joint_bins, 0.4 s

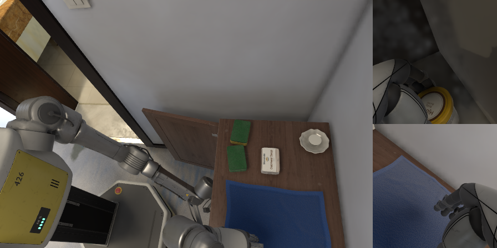R joints 83 37 -75 90 -126 75 -105, 670 -13 914, 0 0 -100, 100 0 0, 104, tips 9 -10 133, 25 112 135, 7 113 135, -11 113 131. L joints 22 3 -25 39 -20 -10 58, 672 126 473, 18 -26 -95, -98 -4 -18, 57, tips 13 -15 134, 25 -88 135, 7 -88 135, -11 -83 131. Torso joints 674. Camera 685 -45 1698, -24 44 -86, 97 15 -19

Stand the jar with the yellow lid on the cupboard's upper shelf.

128 128 128 127 128 128 128 255 128 128 128 128 128 128 128 128 128 128 128 128 131 122 140 115 120 137 124 104 128 128 128 128 128 128 128 128 128 128 128 128 128
